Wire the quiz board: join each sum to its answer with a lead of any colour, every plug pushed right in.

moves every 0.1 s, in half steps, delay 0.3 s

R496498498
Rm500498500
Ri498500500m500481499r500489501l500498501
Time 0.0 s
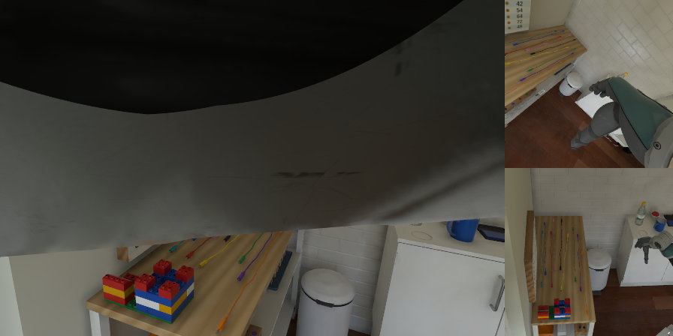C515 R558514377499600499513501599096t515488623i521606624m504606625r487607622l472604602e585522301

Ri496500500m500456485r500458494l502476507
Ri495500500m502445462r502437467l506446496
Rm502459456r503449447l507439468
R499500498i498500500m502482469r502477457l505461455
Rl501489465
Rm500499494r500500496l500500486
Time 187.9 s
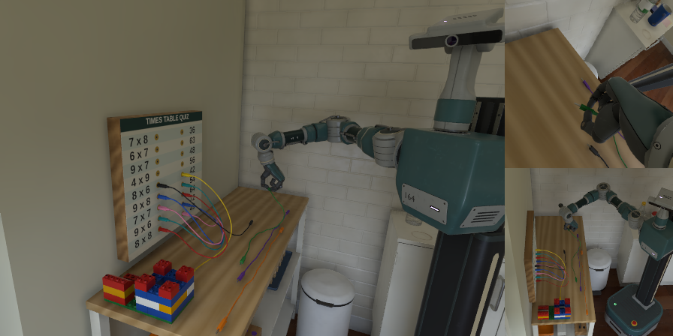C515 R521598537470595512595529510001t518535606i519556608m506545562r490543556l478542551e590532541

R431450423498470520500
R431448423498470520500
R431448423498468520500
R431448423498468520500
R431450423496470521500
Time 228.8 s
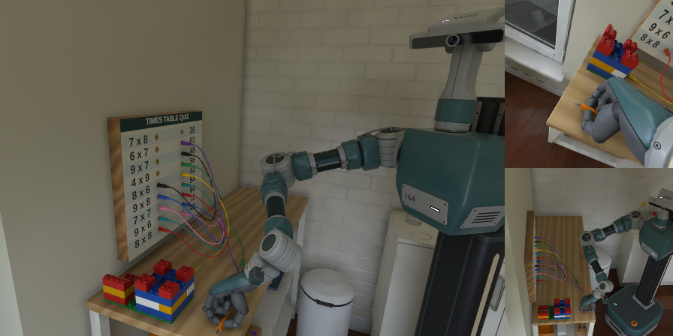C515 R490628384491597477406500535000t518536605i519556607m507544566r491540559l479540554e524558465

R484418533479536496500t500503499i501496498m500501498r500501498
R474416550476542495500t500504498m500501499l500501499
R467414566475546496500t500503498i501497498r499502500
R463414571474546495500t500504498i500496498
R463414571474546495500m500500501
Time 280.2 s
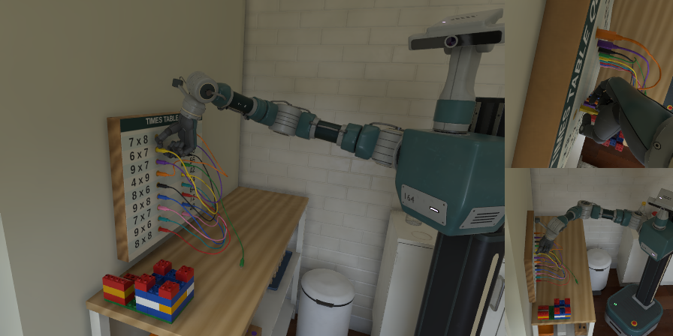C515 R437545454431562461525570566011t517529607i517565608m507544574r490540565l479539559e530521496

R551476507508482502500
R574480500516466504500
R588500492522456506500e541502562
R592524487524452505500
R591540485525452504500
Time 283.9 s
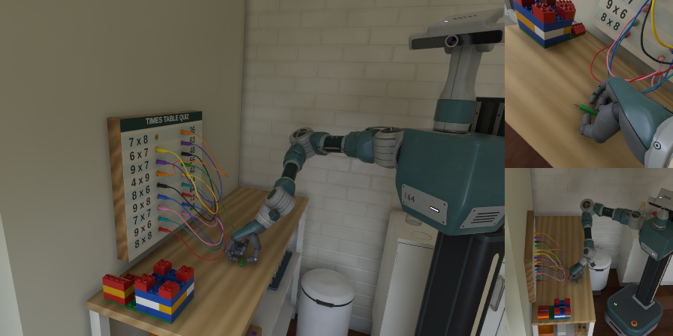C515 R499627445498597476400500507011t517529607i517565608m507544574r490540566l479539559e554545524

Rt500505500i501495500
Ri501495500
Ri501495500
Ri500495500
Rt500501500i500495500
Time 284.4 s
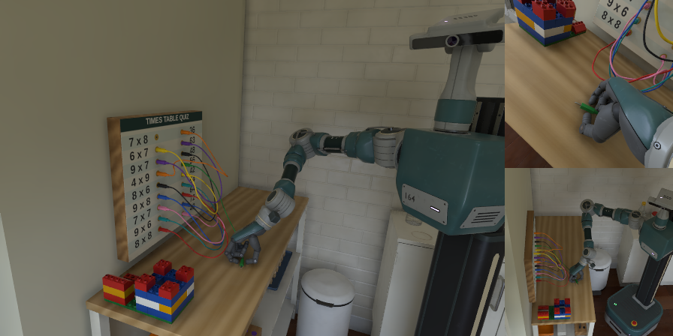C515 R499628445498597475400500507007t518531606i518563608m507544574r490540566l479539559e553545524

Rt500499500i500499500
Rt501508496i502491495m500500499r500500499l500500499
Rt502518490i504483489m500500497r500500497l500500497
Rt503524485i505478484l501500497
Rt502521487i504480486m500500497r500500497
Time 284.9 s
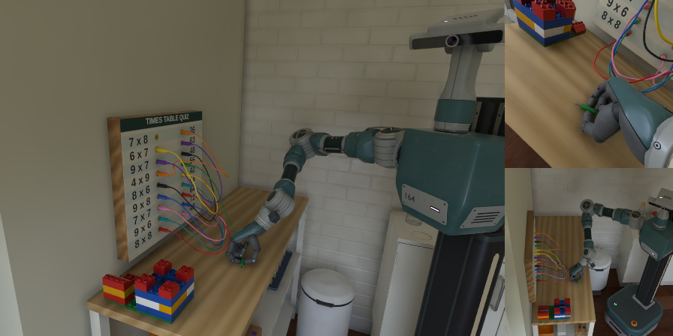C515 R499628445498597476400500507002t518533606i518557608m507544574r490540566l479539559e553545524

Ri504481487m500500497r500500497l501501498
Rt503521487i505480486m500500497l501501498
Rt503521486m500500497r500500497l500500498
Rt503522486i505479485m500500497r500501497l500500498
hold
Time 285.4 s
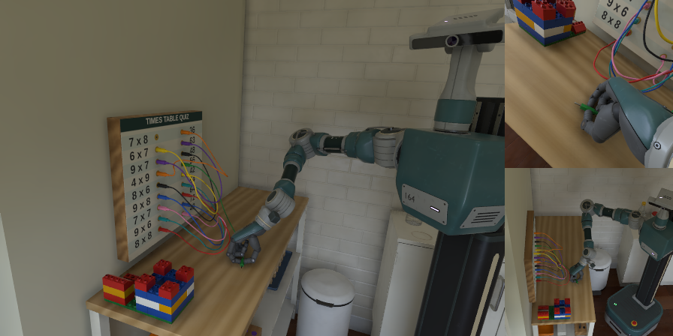C515 R499628445498597476400500507000t518536605i519556607m507544570r490540562l479539556e553545524

R502500499t503521487m500500497r500501498l500501498
R502488499499506498500t502517490i504483489m500500497r500501498
R503468501493514497500t501513492i503486491
R500442500488524495500t500509495i502489494m500501498r500501498l500501499
R497422499484532496500t500506498i501493497m500501498l500501498
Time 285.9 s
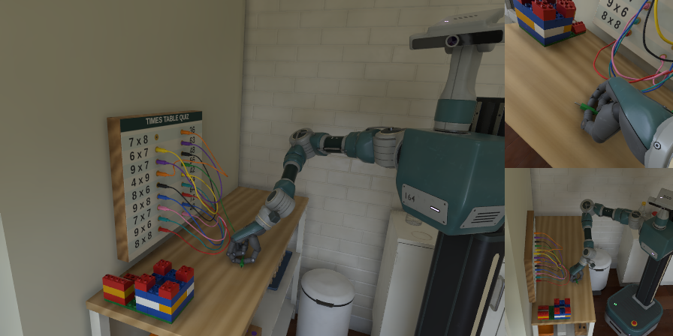C515 R499628445498597476400500507000t518536605i519556608m507544566r490541558l479540553e553545524

R490410499481540495500t500505498i501494497
R482402497480544493500t500505498r499501499l500501499
R475398496479546492500r499502500
R472396496476548491500t501506497i501493496m500500501e490472494
R471396494476550491500t501507497l500500501e483468491
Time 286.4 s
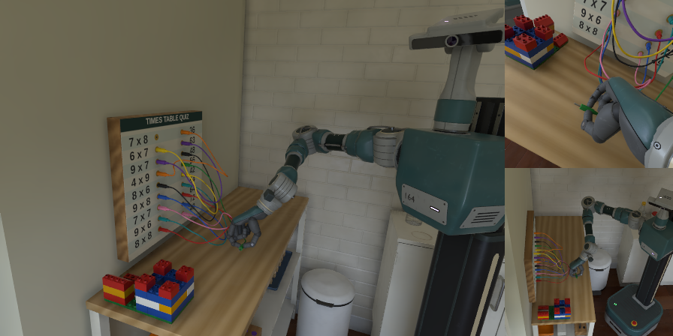C515 R497611444494593465405506531000t518535606i519556608m507545562r490542556l478541550e556541527

R469396495477548493500i502492496e478472487
R463400496477548493500t501508496i502492495e478476483
R458402499477548493500e476472479
R453404500477548493500
R450406502477550493500
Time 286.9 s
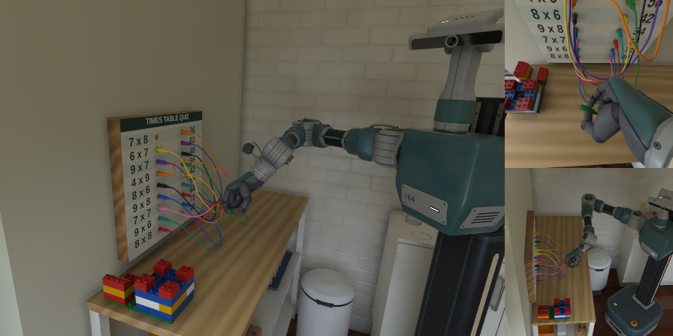C515 R489584443482585450428523566000t518535606i519555608m507545563r490544556l478542551e553534524

R444410503475550494500
R440414505475548494500
R436416506477548493500
R434418507477548493500
R432422508477548493500
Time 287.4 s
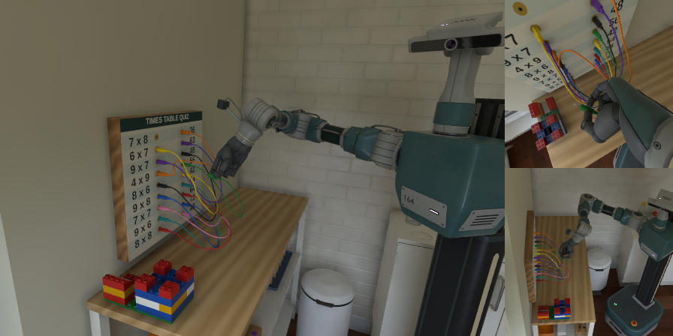C515 R475558444463575445466544583000t518535606i520555608m507545563r490544556l478542551e545527517

R433434509478546494500
R437462512479542496500
R441492514482536497500
R453510514489526497500
R467514510493516500500
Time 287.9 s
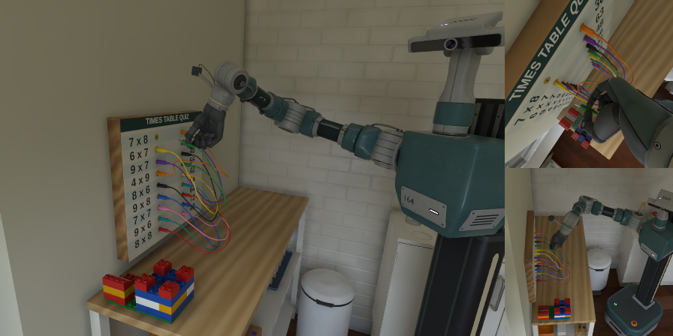C515 R455537446444567450507563577000t518535606i520555608m507545563r490544556l478542551e535519503

R484510505496508500500
Rt500505498i500494497
Rt500503499i500496498m500500501r500499500
R503498498501500502500m500500502r500499501l501499501
Rr500499502l501499502
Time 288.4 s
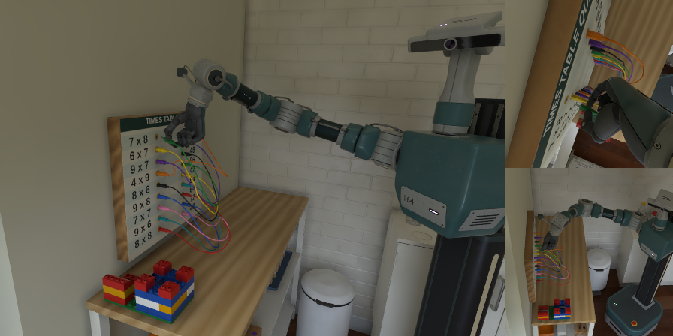C515 R444538450436563456524570567000t518535606i520555608m507545563r490544556l478542551e531519496

Rm500500502
hold
hold
hold
hold
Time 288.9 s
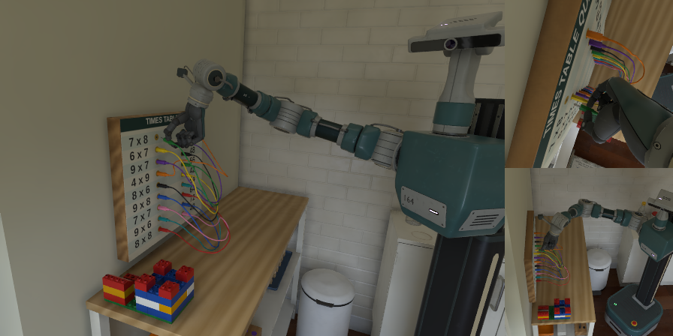C515 R443538450436563456524571567000t517535607i519555609m507545565r490542558l478541552e531519496

hold
hold
R497498502500506496500
R489498504498510492500
R488498503
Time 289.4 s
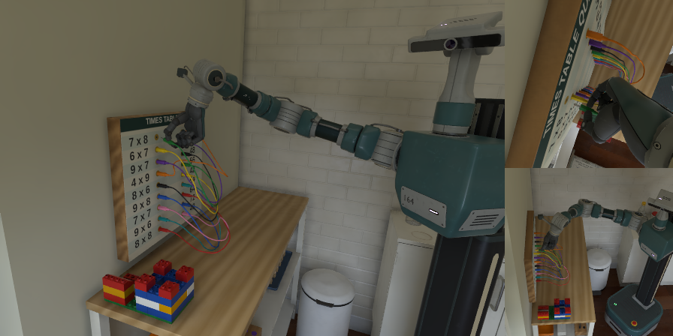C515 R443538450436563456524571567000t517535607i519555609m507545565r490542558l478541553e531519496

R492498502
R497498502500500500500
R498498501
R497498499
R497498499
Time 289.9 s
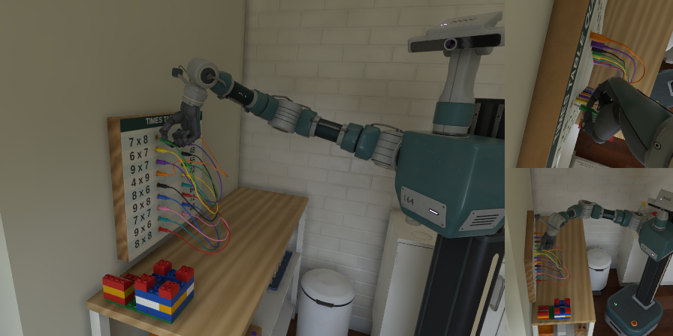C515 R441538451436565458529570565000t517535607i519555609m507545565r490542558l478541553e530518493

R501496502502502503500
R502494503501502506500
R503492505501502506500
R503492505503502505500
R502494503503504505500
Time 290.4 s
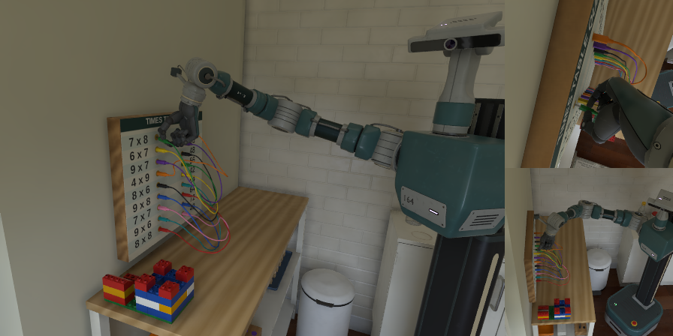C515 R439538452435564459529570565000t517535607i519555609m507545565r490542558l478541553e530517492

R501494502501504506500
Rt501505497i501495497
R503496501501500502500t501506497i501494497m500500499r500500499
Ri501493496m500500498l500500499
Rt501507497r500500498
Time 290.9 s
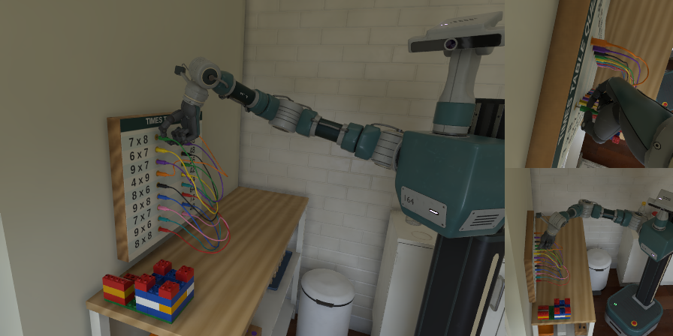C515 R439537453431562462527571565001t517534607i519556609m507545565r490542558l478541553e530518494

Rt501508496i501492495r500501498
Rt502512494i502488493r500500499
R502498499t502513493i502487492
R500498500i503487492
R496496500t503516490i502484489r500501499
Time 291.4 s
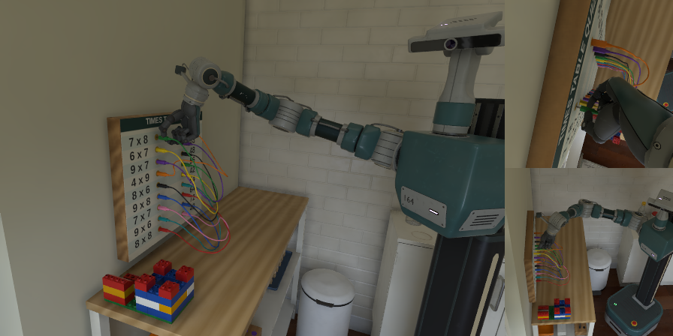C515 R439536453431562462527571566001t516535607i518556609m507545564r490543556l478541552e531518494

R493496500t504519488i503482487m500500499l501501499
R490498503t504516490i504484489
R490498503t504519488i504482487
R490498503t505521486i505480485
R488500503t505523484i505478483
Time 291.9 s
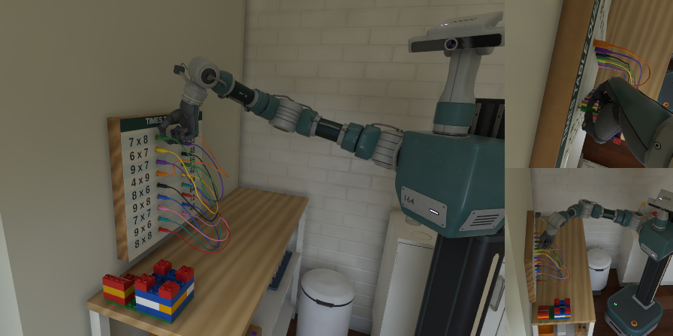C515 R438536454431562462527571566000t516535607i518556609m507545563r490543556l478542551e530517493

R488500503t506525482i506476481
R490498503
hold
hold
R500498500
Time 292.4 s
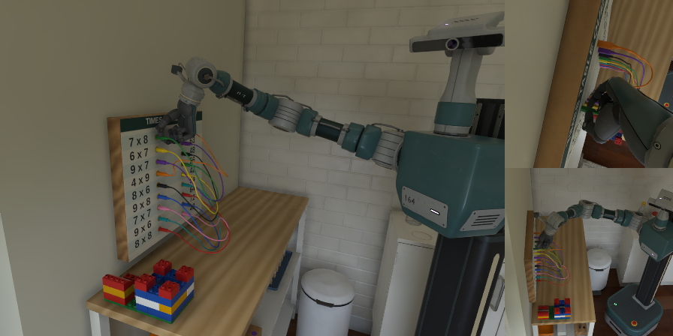C515 R436536454431562462527570566000t515535607i518556609m507545563r490543556l478542551e529517492

R505500497
R507498496
Rt504520487i504481487
Rt501507496i501493496
Rt500499500i500501500
